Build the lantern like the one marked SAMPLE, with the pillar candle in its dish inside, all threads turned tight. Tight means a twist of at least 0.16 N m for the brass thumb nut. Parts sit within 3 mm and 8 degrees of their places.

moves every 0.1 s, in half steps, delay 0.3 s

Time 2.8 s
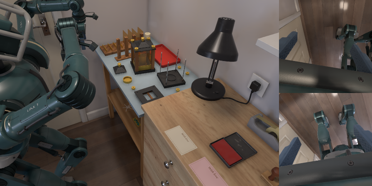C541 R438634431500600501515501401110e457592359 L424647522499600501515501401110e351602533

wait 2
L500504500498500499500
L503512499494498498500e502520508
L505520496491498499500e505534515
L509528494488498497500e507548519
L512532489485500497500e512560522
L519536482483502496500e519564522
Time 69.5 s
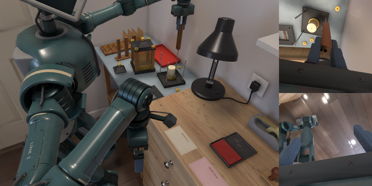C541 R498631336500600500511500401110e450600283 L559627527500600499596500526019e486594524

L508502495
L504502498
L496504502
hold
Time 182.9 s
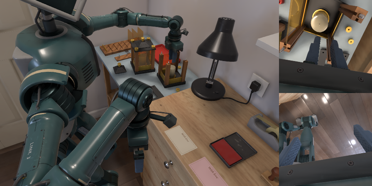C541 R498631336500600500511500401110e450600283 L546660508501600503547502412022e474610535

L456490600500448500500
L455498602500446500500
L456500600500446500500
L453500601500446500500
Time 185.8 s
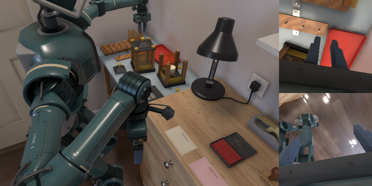C541 R497631345500600500511500401110e450600293 L508666599500600502591499542022e444608559

B501533500
B501529500
B501524500
B501518500
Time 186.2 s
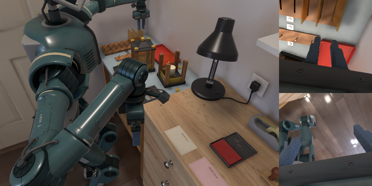C541 R496631360500600500511500401110e449600307 L506666614500600502591499542022e442608573

B501511500
hold
hold
hold
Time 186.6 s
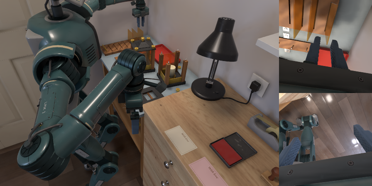C541 R495631368500600500511500401110e448600315 L506666622500600502591499542022e442608581

hold
hold
L501510503
L499520504500498500500
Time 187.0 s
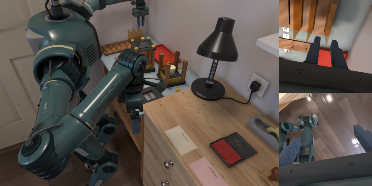C541 R495631368500600500511500401110e448600315 L506666621500600502591499542022e442608581

L499530504
L498536506
L498538503
L499536502501498498500
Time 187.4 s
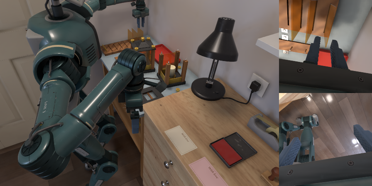C541 R495631368500600500511500401110e448600315 L506669622500600502591499543022e443609581

L500530500
L500522500
L501512498
hold
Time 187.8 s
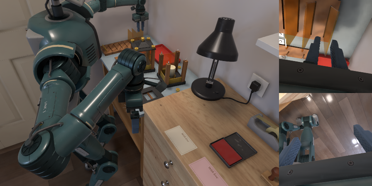C541 R495631368500600500511500401110e448600315 L506677623500600502590499543022e443611581

L500500500
L499500502500500500478
hold
hold
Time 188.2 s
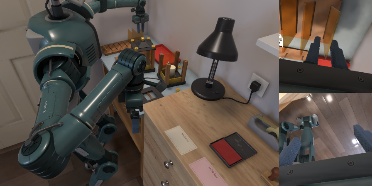C541 R495631368500600500511500401110e448600315 L506678623500600502590499543022e443612581

hold
hold
hold
hold
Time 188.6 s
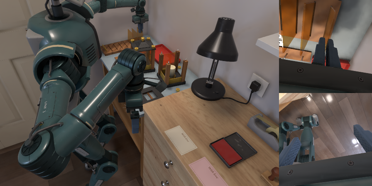C541 R495631368500600500511500401110e448600315 L506678623500600502590499543002e443612581

hold
L500486500
L501470498
L501454496500504500500
L504446486500512500500
L510444463500532500500
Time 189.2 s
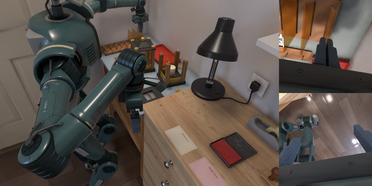C541 R495631368500600500511500401110e448600315 L506675623500600502590499543002e443611581

L517444437499552502500
L521440420501566503500
L524436413502572501500
L525436411500576500500
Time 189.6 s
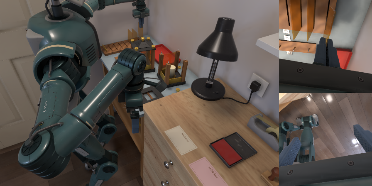C541 R495631368500600500511500401110e448600315 L508664615500600502597499523002e440608582

L526434409499576502500
L524436408499576502500e518488498
L524436408499576502500e527482496
L523436410499576502500e533484493
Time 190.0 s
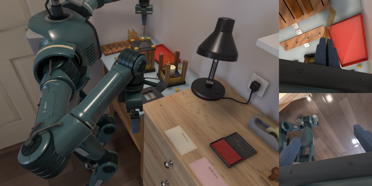C541 R495631368500600500511500401110e448600315 L513651597500600502595500470002e440606582

L524436408499576502500e540488490
L525444407500578500500e545494486
L526452402500582500500e551494483
L527468396502586501500e556494480
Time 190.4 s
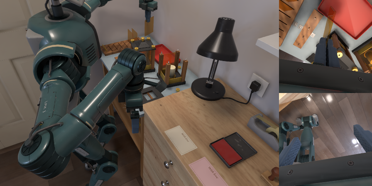C541 R495631368500600500511500401110e448600315 L518638578500600502565502424002e446603581

L530482393501590503500e555490478
Re497498501 L531494391499592502500e555484474
L529500390499592502500e552476472
L529500390500592500500e555478467
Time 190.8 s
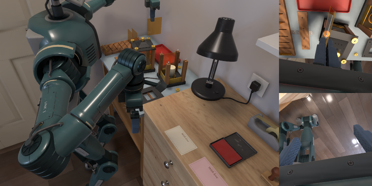C541 R495631368500600500511500401110e448600315 L524630557500600503509503400002e457601577

L529498390500592500500e560476460
L531500391499592502500e561478454
L530500393499590502500e563482448
L526498402497582501500
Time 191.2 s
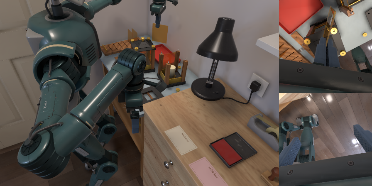C541 R495631368500600500511500401110e448600315 L530630534500600503445502416002e469596570

L520494418498570499500
L514498445498546499500
L508508469500526500500
L504520491
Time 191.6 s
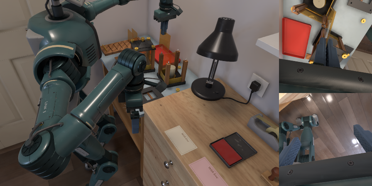C541 R495631368500600500511500401110e448600315 L536629514500600502408501461002e481594559

L501526498
L500520500
hold
hold
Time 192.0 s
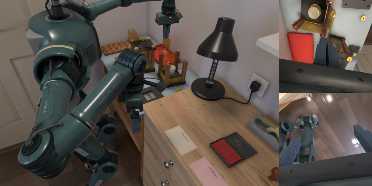C541 R495631368500600500511500401110e448600315 L537633510500600503404500472002e483596557

hold
L499502502
L499506502
L499510502498500499500
L500512500
L500512500
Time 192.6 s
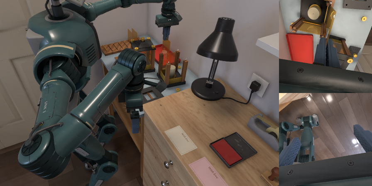C541 R495631368500600500511500401110e448600315 L537634510500600503404501472002e483596557

L500512500
L500510500
L500510500
L500508500
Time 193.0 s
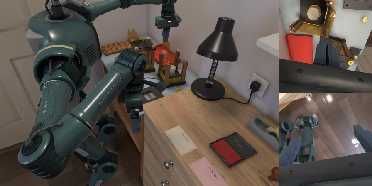C541 R495631368500600500511500401110e448600315 L537637510500600502404501472002e482598558

L500508500
L500508500
L500508500
L500506500
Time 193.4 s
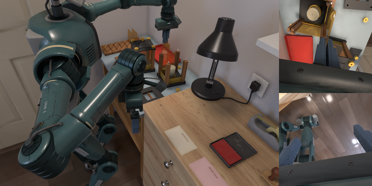C541 R495631368500600500511500401110e448600315 L537639510500600502404501472002e482599558

hold
hold
hold
L500512500
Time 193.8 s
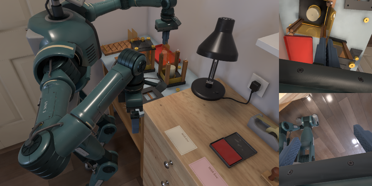C541 R495631368500600500511500401110e448600315 L537640510500600502404501472002e482599558

L500526500
L500550500
L500566500e494524506
L501576498e495526504
L501574498e496526502
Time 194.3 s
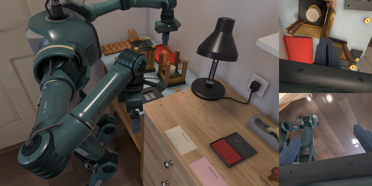C541 R495631368500600500511500401110e448600315 L537644510500600502404501472002e482602559

L500566500
L500552500
L500538500
L500524500
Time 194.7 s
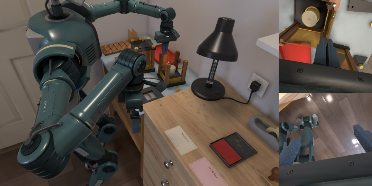C541 R495631368500600500511500401110e448600315 L537660510500600502404501472002e481607559

L500510500
L500504500
hold
hold
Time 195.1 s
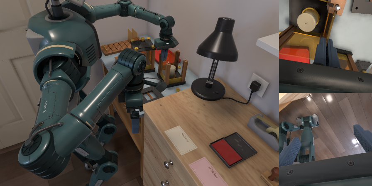C541 R495631368500600500511500401110e448600315 L537667510500600502404501473002e481610559

hold
L500502500500500500511
hold
hold
hold
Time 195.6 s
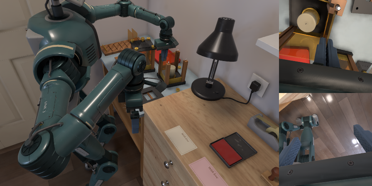C541 R495631368500600500511500401110e448600315 L537667510500600502404501473002e481610559

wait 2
L500486500
L499470502
L498448506501494498500
L495438516501486498509
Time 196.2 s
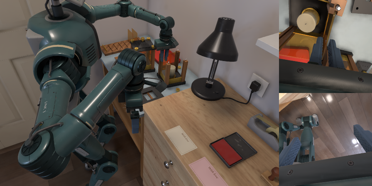C541 R495631368500600500511500401110e448600315 L537667510500600502404501473013e481610559

L483444544500462500500
L472462575500436500500
L466482595500420500500e435488556
L464494603500412500500e429492554
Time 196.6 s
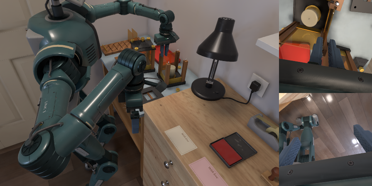C541 R495631368500600500511500401110e448600315 L537656512501600502406502465020e478606562

L464500603498410499500e424494551
L461500604498410499500
L461498604500410500500
L462498602499410502500
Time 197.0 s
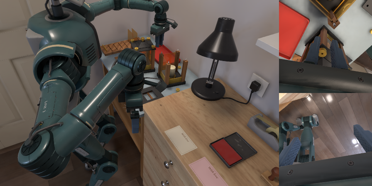C541 R495631368500600500511500401110e448600315 L529653532501600502441502419022e464604573

L464500603500410500500
L464502603500410500500
L463506605500410500500
L464510603498410499500
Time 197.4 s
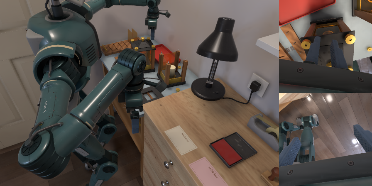C541 R495631368500600500511500401110e448600315 L521652553501600502502502400022e449604580

L464516603498410499500
L462520602500412500500
L463522600500412500500
L465524601501412498500
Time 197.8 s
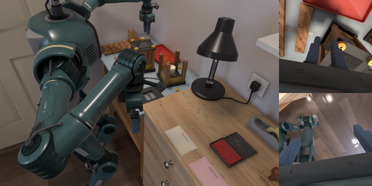C541 R495631368500600500511500401110e448600315 L513654575501600502563501422022e437603583

L463524600499412497500
L463524600498414499500
L466524595498418499500
L469522587500424500500
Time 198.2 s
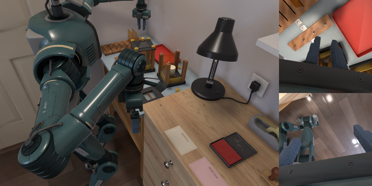C541 R495631368500600500511500401110e448600315 L505659596501600502597500475022e430603583

L476516566501444498500
L485508541501464498500
L494504517
L499502504502496501500
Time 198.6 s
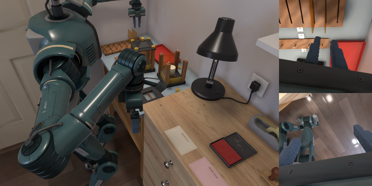C541 R495631368500600500511500401110e448600315 L498664615501600501595499532022e429604583

hold
L500500500500500500500
hold
hold
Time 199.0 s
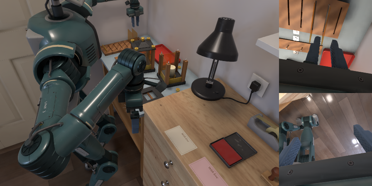C541 R495631368500600500511500401110e448600315 L496664618501600502591498542022e429604583

L499510497
L499522497500498500500
L498536499
L500542500500498500500
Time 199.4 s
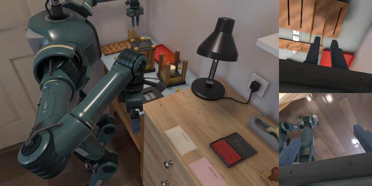C541 R495631368500600500511500401110e448600315 L496664618501600502591498542022e429604583

L500542500
L501536498
L501532498
L500526500e507500500
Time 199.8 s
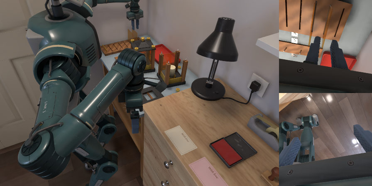C541 R495631368500600500511500401110e448600315 L496672618501600502590498543022e430605583

L500514500e506498502
Le503496502
L500500500
L500500500500500500478
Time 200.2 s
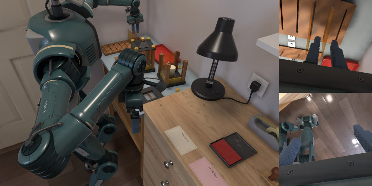C541 R495631368500600500511500401110e448600315 L496678618501600502590498543022e431606583

hold
L500500500
hold
hold
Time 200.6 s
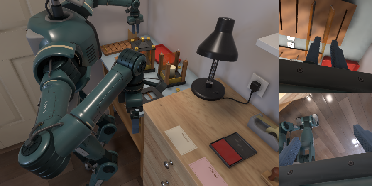C541 R495631368500600500511500401110e448600315 L496678618501600502590498543015e431605583

hold
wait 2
L500484500
L500468500
L501454496
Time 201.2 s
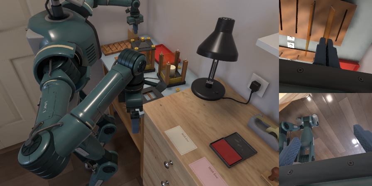C541 R495631368500600500511500401110e448600315 L496678618501600502590498543002e431606583

L504448486500504500500
L517442463500516500500
L527438441499524502500
L532436425501530503500
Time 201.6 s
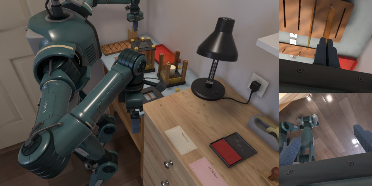C541 R495631368500600500511500401110e448600315 L497670617501600502591498542002e429604583

L534434419502534501500
L536430416500534500500
L536430416499534502500
L536430416499534502500
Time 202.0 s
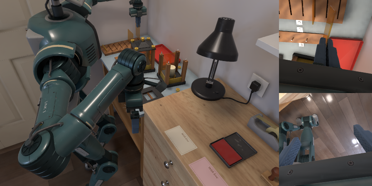C541 R495631368500600500511500401110e448600315 L503657603501600503597499523002e430603583

L535432418499534502500
L536432416500536500500
L538438413500536500500e551484488
L541450408500538500500e558484485
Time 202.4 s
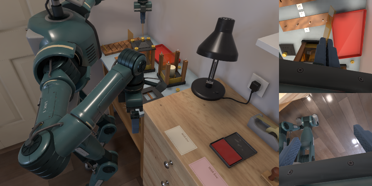C541 R495631368500600500511500401110e448600315 L511642586500600502600500499002e437601583

L542462403499542502500e563486481
L544480400499546502500e565492478
L546490396500546500500e565492473
L545498395500546500500
